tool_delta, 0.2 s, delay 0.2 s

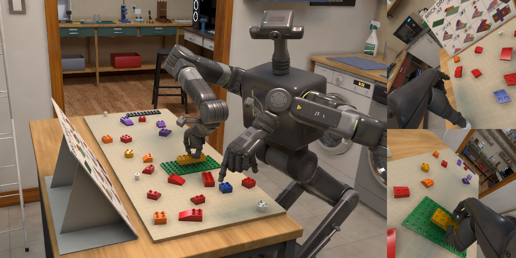R 20 593 1301, 0 100 1, -44 -1 90, 8, tips 17 31 107, 18 62 108, 6 45 63, -10 43 56, -22 42 51. L 145 516 1033, 0 100 0, 85 0 53, 72, tips 15 12 123, 15 -106 124, 6 -44 74, -10 -40 66, -21 -39 60. Base. Camera 642, 1 35 94, 100 -4 0

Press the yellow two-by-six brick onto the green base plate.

R500500502501500500492t500503498i501495498m500500502r500500501l501499501 L500500499500500500499t500500500i500500500m500500500r500500500l500500501 B500500500
